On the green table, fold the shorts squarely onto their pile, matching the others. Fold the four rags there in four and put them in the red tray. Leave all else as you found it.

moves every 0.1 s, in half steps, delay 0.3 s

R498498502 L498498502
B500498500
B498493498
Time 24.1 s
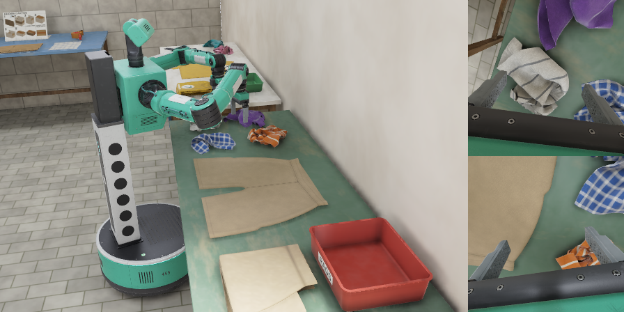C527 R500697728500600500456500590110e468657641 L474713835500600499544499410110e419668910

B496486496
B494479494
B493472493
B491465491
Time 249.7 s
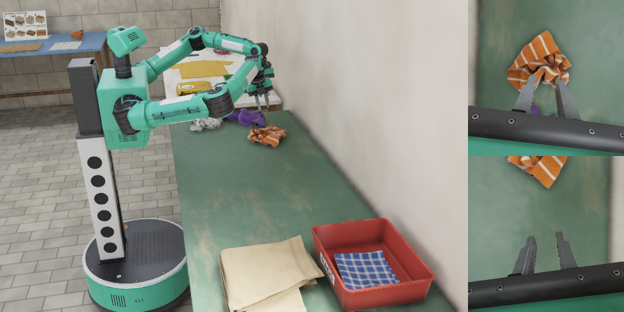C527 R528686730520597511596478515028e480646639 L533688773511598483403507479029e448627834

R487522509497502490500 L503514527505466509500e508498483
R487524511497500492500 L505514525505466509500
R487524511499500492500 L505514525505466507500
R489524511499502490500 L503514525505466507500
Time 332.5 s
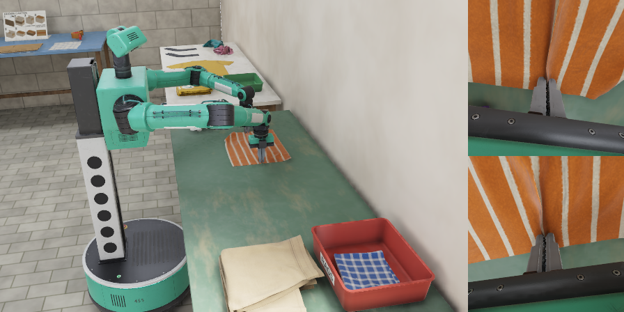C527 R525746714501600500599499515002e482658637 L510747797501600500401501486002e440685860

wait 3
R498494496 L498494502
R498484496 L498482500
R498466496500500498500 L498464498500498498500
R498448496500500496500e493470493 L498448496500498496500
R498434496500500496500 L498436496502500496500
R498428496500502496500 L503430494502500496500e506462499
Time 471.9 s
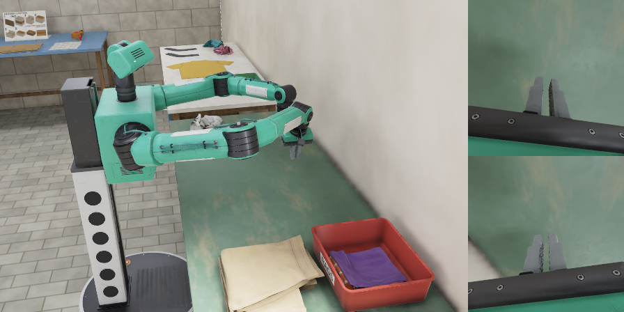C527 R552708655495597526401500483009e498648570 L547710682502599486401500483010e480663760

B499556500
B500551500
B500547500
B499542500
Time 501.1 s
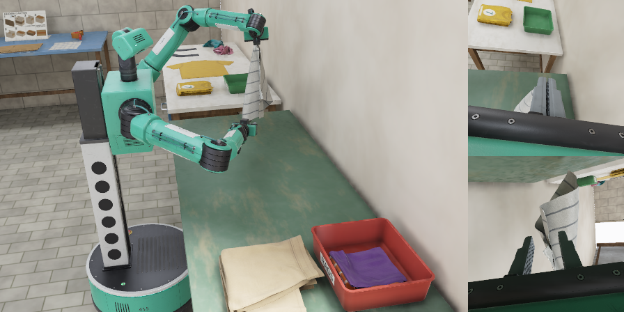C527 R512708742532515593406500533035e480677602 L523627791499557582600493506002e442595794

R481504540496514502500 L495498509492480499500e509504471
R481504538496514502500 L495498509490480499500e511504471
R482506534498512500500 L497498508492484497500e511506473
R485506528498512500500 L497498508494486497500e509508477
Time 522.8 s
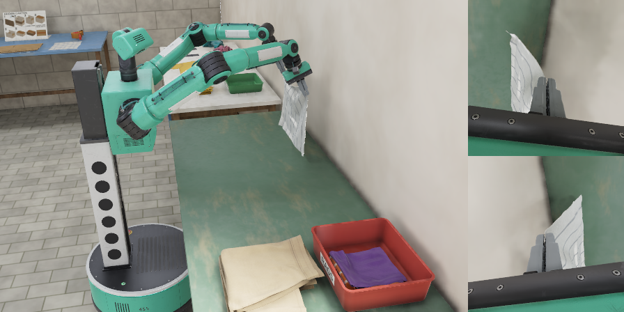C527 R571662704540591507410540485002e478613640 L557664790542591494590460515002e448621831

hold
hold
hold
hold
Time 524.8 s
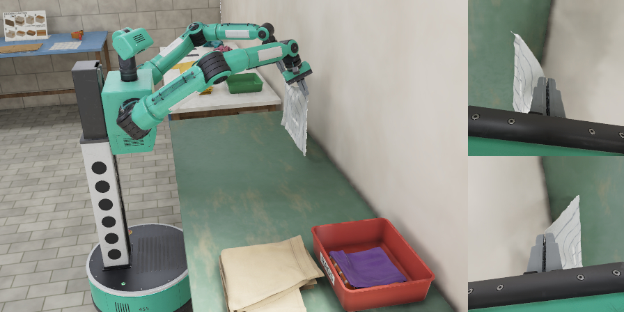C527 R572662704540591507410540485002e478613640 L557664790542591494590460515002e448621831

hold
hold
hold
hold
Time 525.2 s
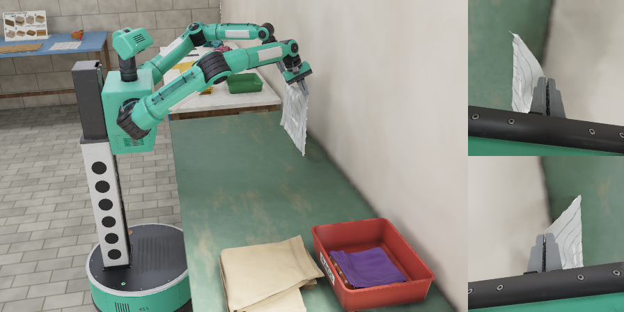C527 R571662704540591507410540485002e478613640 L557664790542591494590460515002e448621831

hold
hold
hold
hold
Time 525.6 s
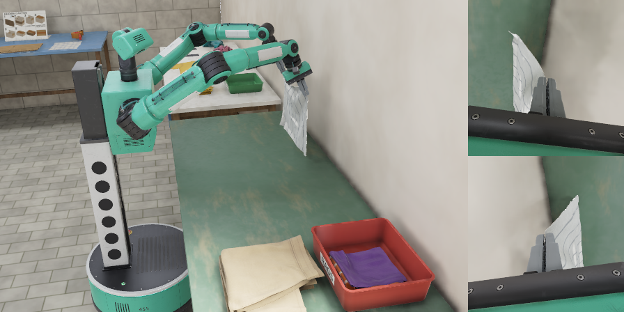C527 R571662704540591507410540485002e478613640 L557664790542591494590460515002e448621831

hold
hold
hold
hold
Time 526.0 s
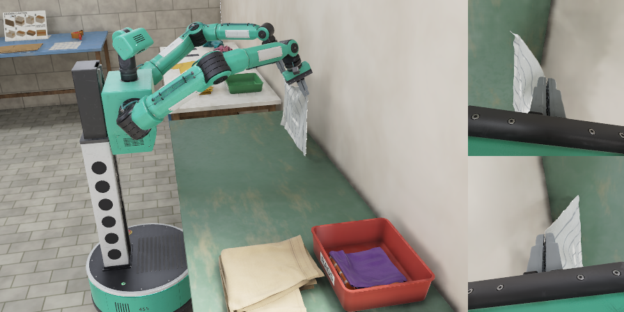C527 R571662704540591507410540485002e478613640 L557664790542591494590460515002e448621831

R504504500 L506506501
R512510501 L516516504500500498500
R518518502498500498500 L524530505
R518526502 L524540505500500498500
R510534501500500496500 L514546502500500496500e519522496
R496540500e514524487 L500548500e505516507
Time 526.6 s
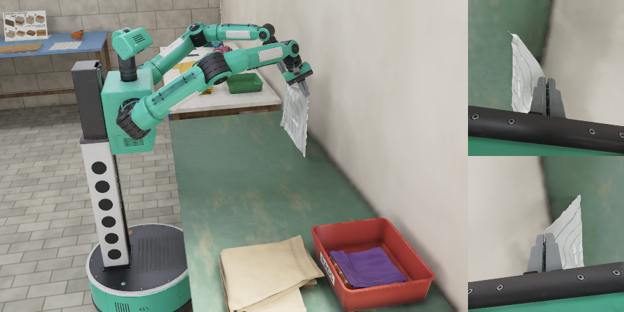C527 R573664704540591507410540485002e479615641 L560667790542591494590459515002e450624830

R470542495500500496500e506520464 L472546495500500496500e492510521
R449544490500500496500 L451544490500500496500e478504534
R439542491502500496500 L441542489500500496500e472500535
R441540491502500496500 L441540489500500496500e474500531
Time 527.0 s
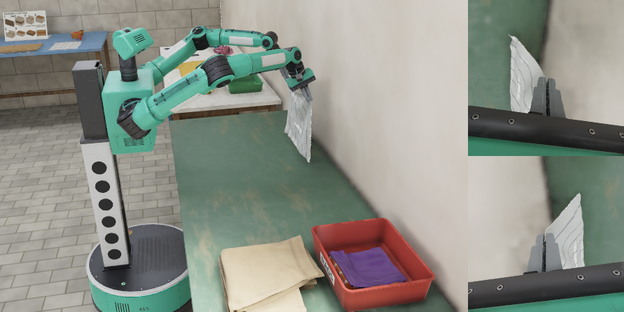C527 R575672704542591507411542485002e481618638 L562677791543590494589458515002e450626832

R443542491e490504463 L443542491e477502527
R445544490500498498500e497518457 L445542492500500496500e477502526
R445542490500498496500e496518461 L445540492500500496500e477502524
R445540490501500494500e494508469 L445540490500502496500e481502522
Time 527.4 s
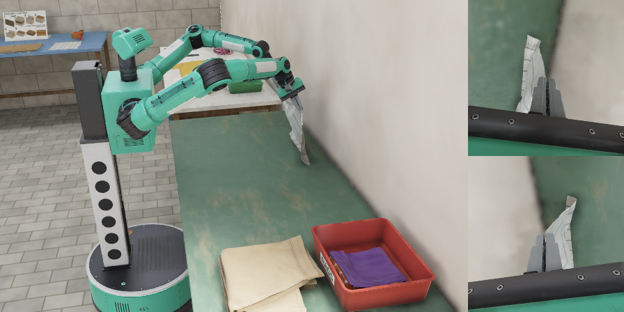C527 R563681702544589507412545486002e477617628 L550686789546589494588455515002e444625840

R445540492500500496500e495510471 L445540490500502496500
R445542492500498496500e502526468 L447542492502502496500e487518525
R447546492498496496500e506538464 L449546492502502496500e491534529
R451548492498496496500e510546465 L451546490502504496500e494546532
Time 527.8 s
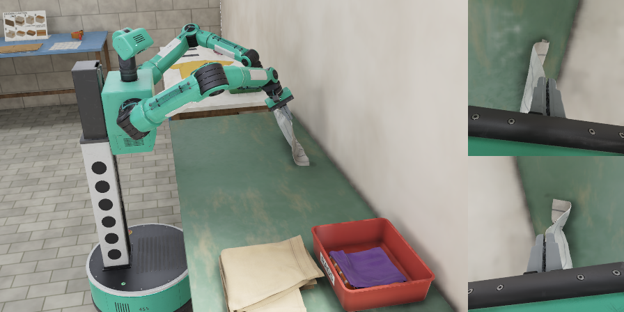C527 R551691700548588508414548485002e475619620 L538696787549587494587452514002e438625845

R451548492498496496500e510546469 L451548490502504496500e494548532
R449550492498496496500e510552469 L451548492502504496500e495554530
R449548492498494496500e509552473 L451548492505504495500e495554528
R449548492498494496500e509556473 L451546492505504495500e495546524
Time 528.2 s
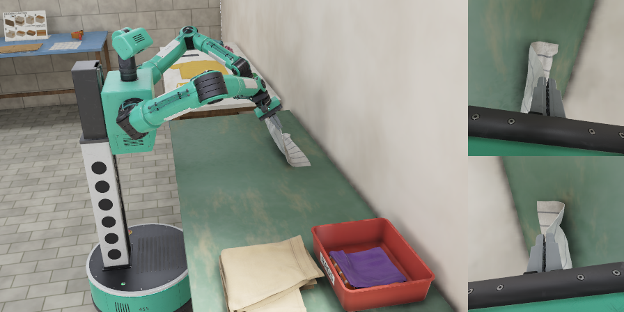C527 R540701698550586508416551483002e476627612 L528706785551586495586450511002e436633852

R449546492496496496500e509554475 L451546490504506496500e493548523
R447546492498496496500e509562475 L449546492504506496500e492552521
R447544492498494496500e507572473 L447546492504506496500e489560523
R445542492498494496500e505566476 L447542490505508495500e489568523
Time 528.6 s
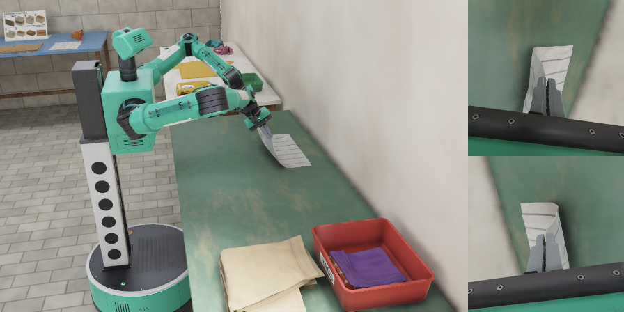C527 R531710697552585509418553480002e477638606 L519715784554584495584447508002e434643858

R445542490496494496500e502560482 L447542490507508495500e489568523
R445542492496496496500e502568482 L445542492507508495500e488564519
R447544492496496496500e500584480 L447542492505506495500e486568516
R447544492499494494500e496590479 L447540490505506495500e482574512
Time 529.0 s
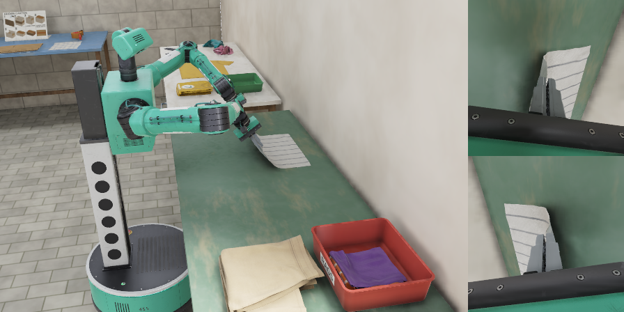C527 R520720695555583509420555476002e478651601 L508725782556583495583444501002e431656863

R447544492497494494500 L447538490507506495500
R447544492497494494500e491578487 L449536492507506495500e479574510
R453540492497494494500e489578489 L455532493505506495500e477574509
R460536493496494496500e487566488 L460528493505506495500e479564506
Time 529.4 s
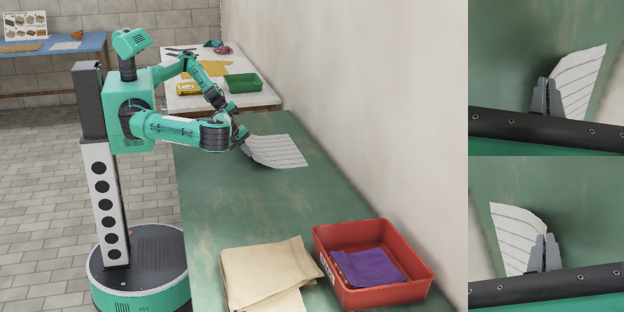C527 R509729693557581510423557472002e477667597 L497734780559581496581441495002e428670866

R470522497498496496500e493538495 L472518495e486540502
R478516495498498496500e494526497 L480514498502502498500e490528501
R488508499 L490506499502502498500e496514500
hold
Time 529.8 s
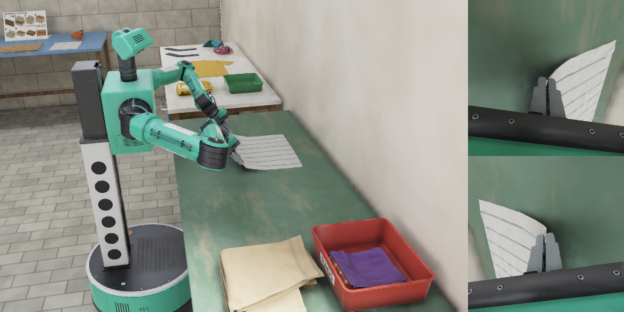C527 R501737692560580510426559467002e475680595 L488740778562579497578438490002e423682867

hold
hold
hold
hold
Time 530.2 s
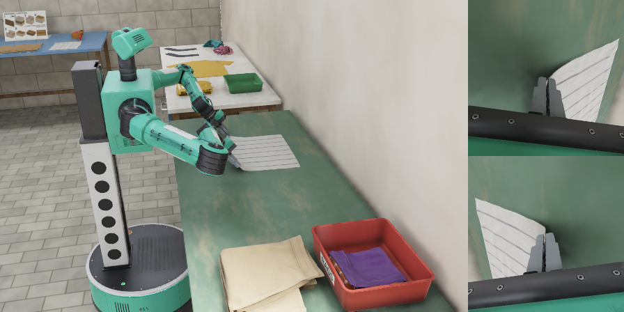C527 R499739691561579510427560467002e475682595 L487742778562578497578438488002e422684867

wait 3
R496502500500498502512 L498502500500500502512
R494506499500500504516e494516497 L496506502500500504516e496514502
R492508499501502506500e492524497 L490508501499498506500e496520500
R488508499501502510500e494522497 L484508500499494510500e498520496
R484506496500504514500e494516497 L480506496498492514500e509508495
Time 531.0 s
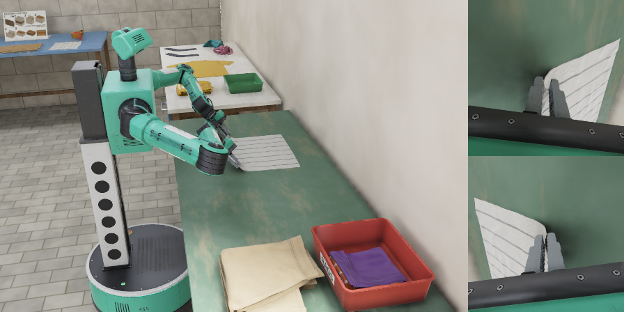C527 R498740692560580510427559467018e475683595 L486742778561579497578439489018e422685867

R480506496500506516500e495518495 L476506495500492516500
R476506495500506516500e496516500 L474504497500492516500
R474504495500504518503e496512502 L472504497498492518503
R474500497500504518500e498506500 L470502497498492518500
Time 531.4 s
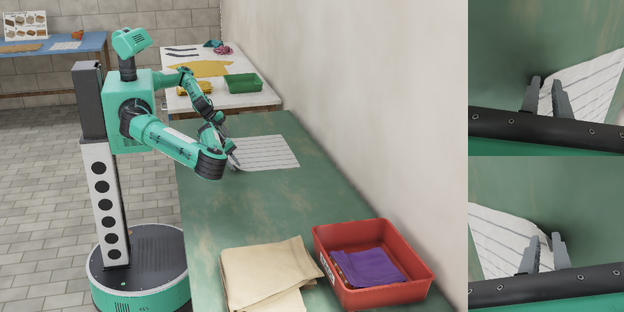C527 R496741691552585509420552469018e473687594 L483744778554584499584446493018e423687866

R474498495500506518500 L470498495498492518503
R474498495500506518500 L470496495498494518500
R478496495500506516503 L474494495498494518500
R484492498498504514500 L482488498500494516500
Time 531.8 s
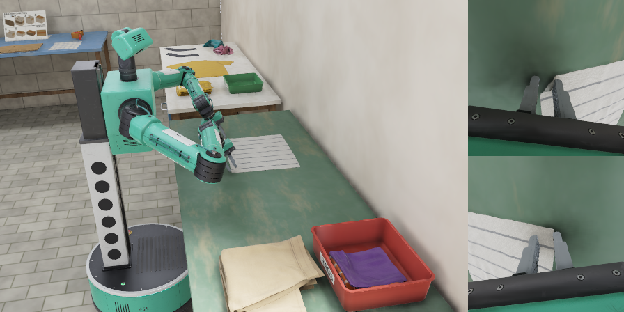C527 R490742690541591507413541472021e473689594 L477745777542591501591458499022e425687865

R492486499499504512500 L490484499501494512504
R496478500499504510500 L496478500499494510500
R498474500499504510503 L498474498499494510500
R498470502499502508500 L498470498501494508500
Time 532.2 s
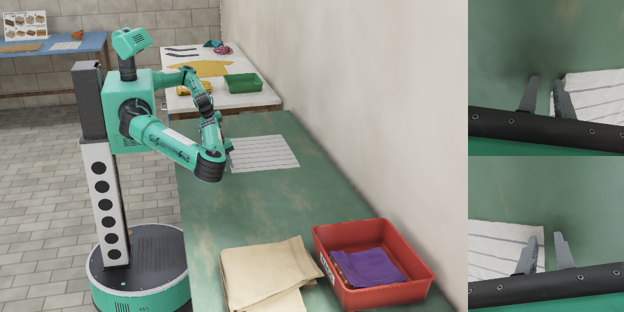C527 R487741690531595505409532475024e473688594 L473743777532595502595468503026e427685865

R498470502499502506500 L498470498501496508500
R496476500499502506500 L498476500499498506500
R498484500 L498482500500498504503
R498490500
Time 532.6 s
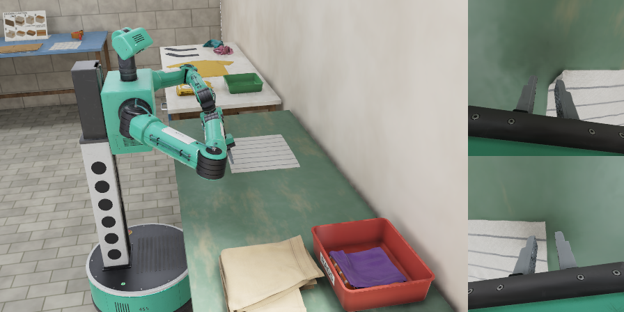C527 R487735690526597504406526477027e475685595 L473737777525597503596474507026e430682863

R498496500
hold
hold
hold
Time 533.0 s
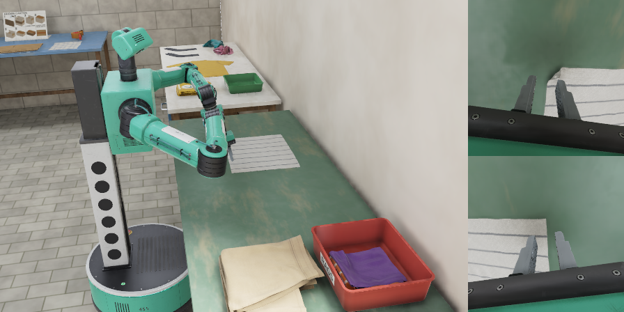C527 R487733690524597504406524477027e475684595 L473735777524597503597476507029e430681863

hold
R506494501500500502503 L506494501
R516490502500502504504 L518488502500498502503
R530484503499504506500 L532484502499498506500
R538482506501504506504e509484509 L542482503499498508500e522486486
R547482508501506508500 L554480504499496510500e526484485
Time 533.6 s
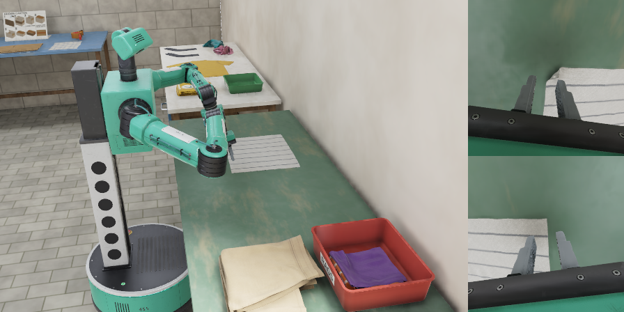C527 R489732690523597503405523478031e475683596 L475734777523597503597477508032e431681863

R554484506499508510503 L560482505499496510505e528490481
R560488507499508510500 L562486503499496510500e533494476
R559492509499506510500 L562490505499496510503e531494477
R557496509499506510500 L562494505497496510500e531494475
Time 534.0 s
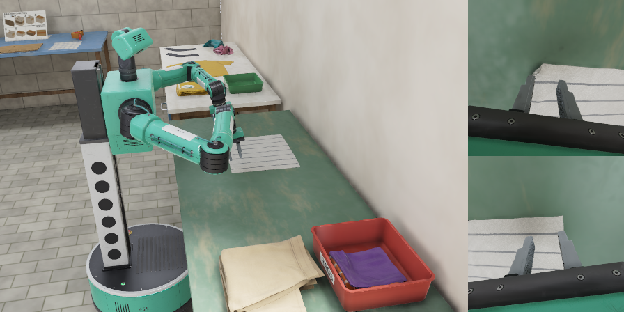C527 R498729691516599502403517482038e478680598 L486731778516599503598484510037e436678860

R559498509499506510504 L564498505497496510500e533498472
R565506510499504510500 L566506506499498510500
R569514512499500508500 L570514504499500508503
R563524511499500508500 L566524506499500508500
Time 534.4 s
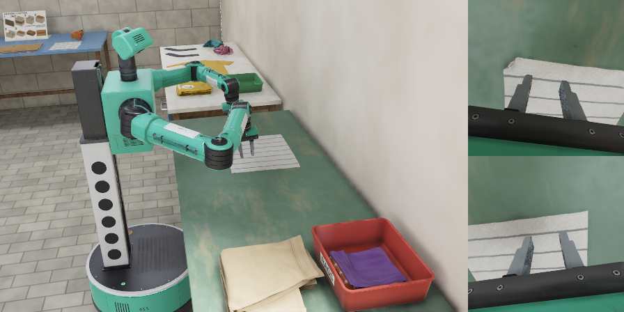C527 R511728693508600501401508486042e481680604 L500730779508600501599492514040e442677855

R555530508499500508500 L556530504499500508500
R538534506499500506500 L536534504499500506500
R520536502 L520536502
R508532501 L508530503
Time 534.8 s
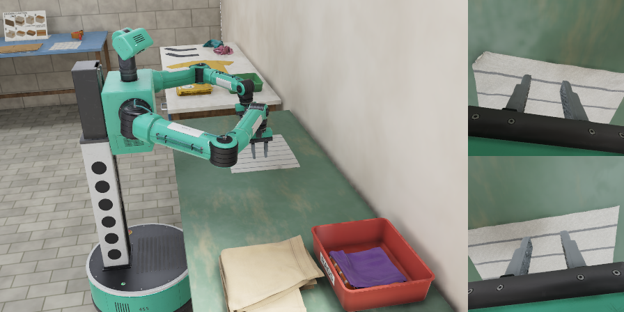C527 R525733696501600500401501486042e485682611 L514735780501600501599499514043e449680848

R502524500 L502524500
R498514500 L500514500500500500500
hold
L498498500
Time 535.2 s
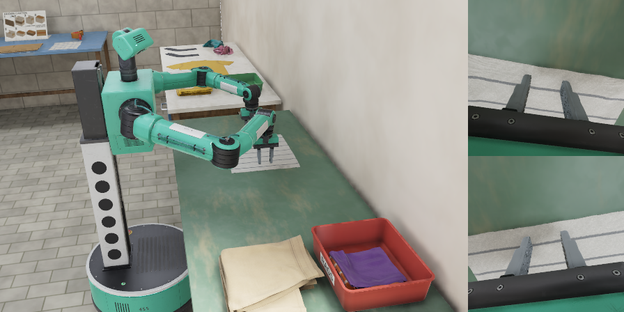C527 R528740696500600500401500486042e486685613 L517741780500600500599500514043e450683846

hold
hold
R500500500 L498500500
R500502500 L498502498
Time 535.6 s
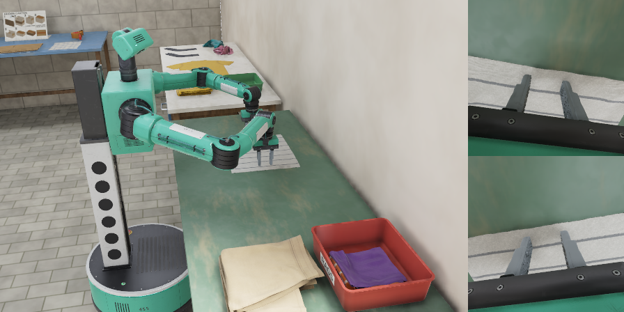C527 R528740696500600500401500486042e486685613 L517742780499600500599501514043e450683846

R498508500 L498506498
R498510500 L498510498
R498514500 L498514498
R498516502 L498514496500500498500
R496516502 L498514496
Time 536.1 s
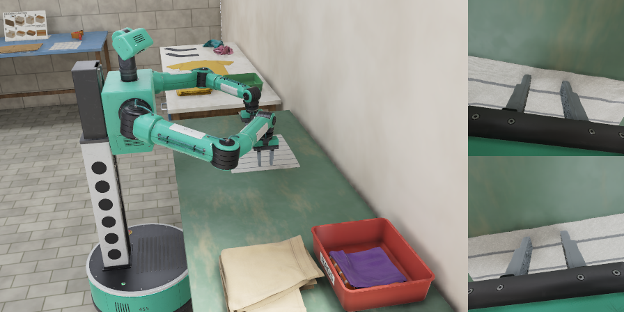C527 R528742696500600500401500486042e486686613 L517743780499600500599500514043e451684846

R496512500 L496512496e502502496
R498508500 L498508498
R498504500 L498502498
R498504500 L498502500
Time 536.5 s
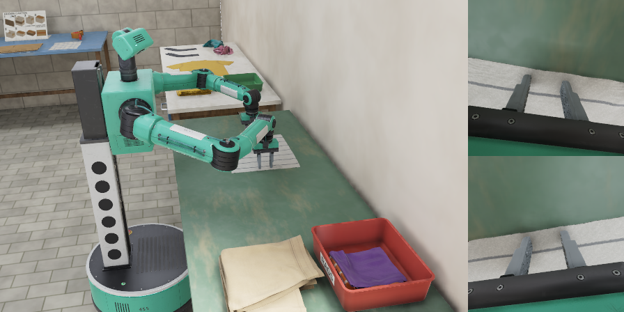C527 R528745696500600500401500486042e485688613 L517747779500600500599500514043e451685845

hold
hold
R498504500500500500496 L498502500500500500494
hold
hold
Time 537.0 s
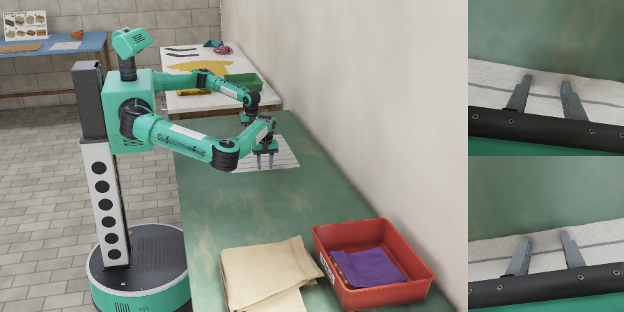C527 R528746696500600500401500486042e485688614 L517747779500600501599500514043e451685845

hold
R498504500500500500493 L500502500500500500495
hold
hold
L498502500
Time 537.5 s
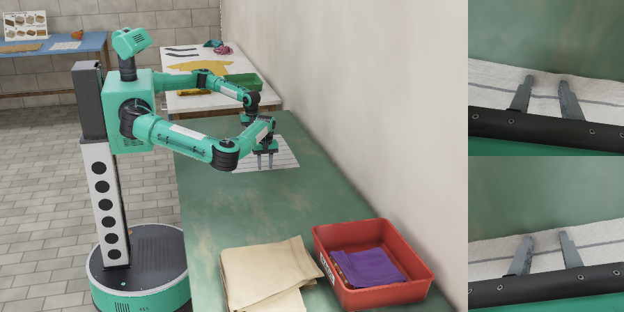C527 R528746696500600500401500486031e485688614 L517747779500600501599500514033e451685845

R498504500500500500495 L498502500500500500494
hold
hold
hold
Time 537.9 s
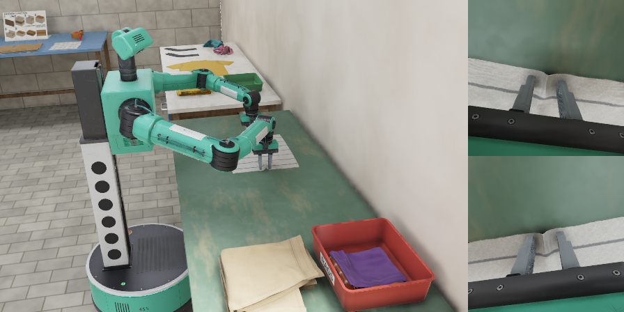C527 R528746696500600500401500486026e485688614 L517747779500600501599500514027e451685845

R498504500498500500494 L498502500500500498494
hold
R498504500500500500500
hold
R498504500500500500495 L498502500498500500495
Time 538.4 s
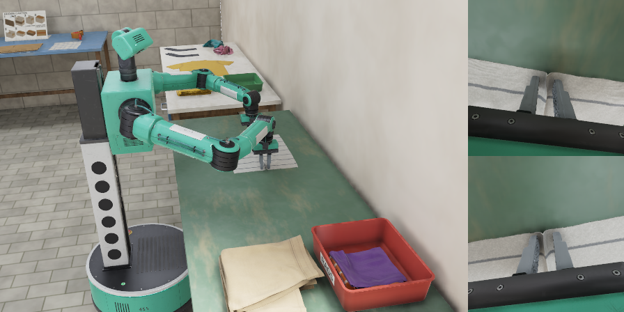C527 R528746696500600500401500487021e486688614 L517747779501600501599499514021e451685845

hold
hold
hold
R498504500500500500494 L500502500500498500494
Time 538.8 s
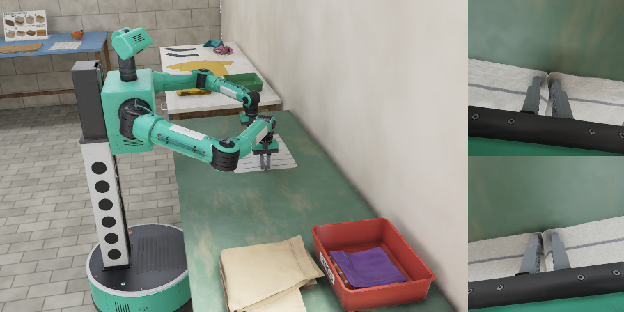C527 R528746696500600500401500487016e486688614 L516747779501600500599499514016e450685845

hold
L500502500500500500500
hold
R498504500500500500497 L498502502500500500497
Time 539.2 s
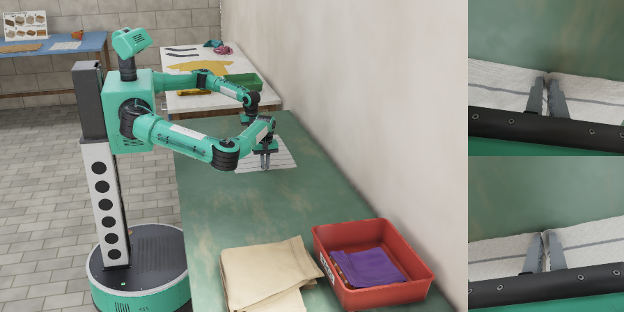C527 R528746696500600500401500487010e485688614 L517747779501600500599499514010e451685845

hold
L498502500500500500504
hold
R498504500500500500495 L498502500500500500495
hold
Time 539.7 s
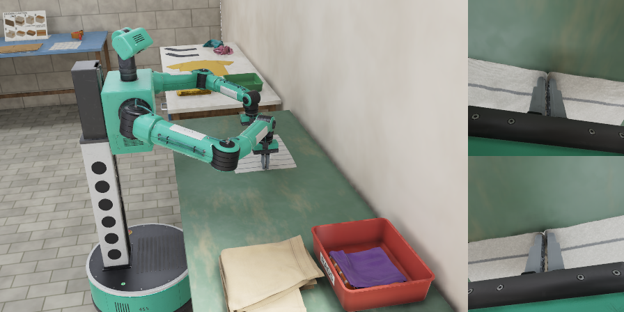C527 R528746696500600500401500487005e486688614 L517747779500600500599500514004e451685845

hold
hold
hold
hold
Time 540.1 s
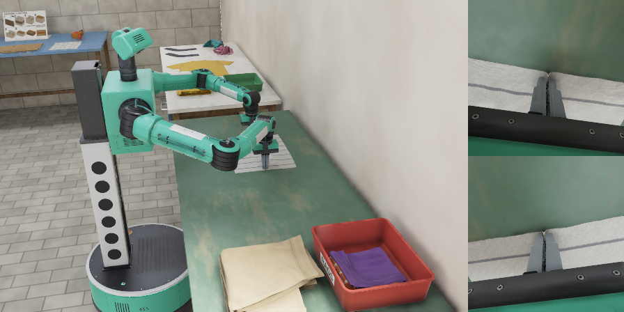C527 R528746696500600500401500487002e486688614 L517747779501600500599499514002e451685845

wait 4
R498496500 L498494500
R498488500 L498486500
R498474500 L498472500
R496460500500498500500 L498460500
R496450500 L496450500
R498444500 L496444500
R498442500 L494442499e504470500
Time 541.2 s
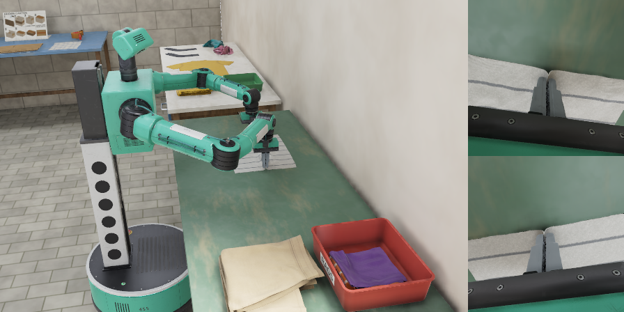C527 R528741696500600500401500486002e486686614 L517743779500600500599500514002e451683846

R494442499 L492442499
R492440499 L488440499500498500500
R488440499 L486440496
R486442496e502468498 L482442496
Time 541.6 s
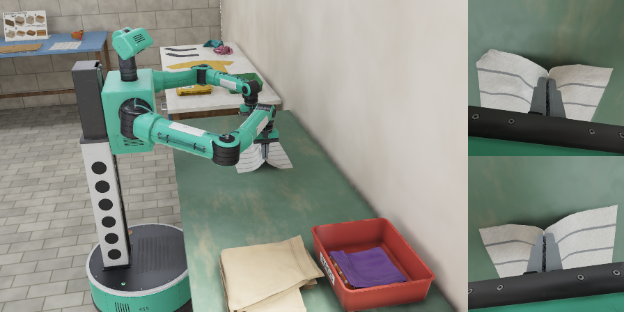C527 R528730696500600500401500486002e486681613 L516731779501600500599499514002e451678847

R482444498 L480446496
R478448497 L476450497
R476454497500498500500 L472454495
R470458495 L466456494500498500500
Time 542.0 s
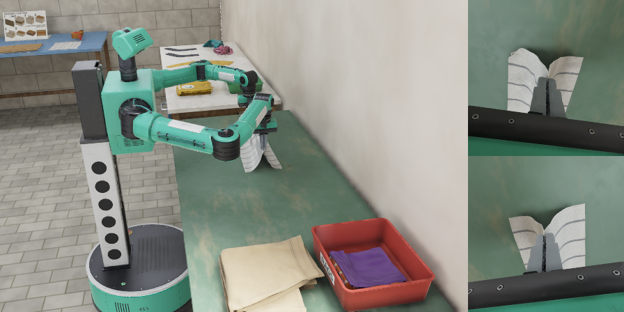C527 R525718696500600500401500486002e486675612 L513719778501600500599499515002e450673848

R462458494e498492498 L459460493e491478509
R455462493e494486485 L451462492
R451468492500498500500e492484485 L445468490500498500500
R449478490e488476481 L443480489e493496505
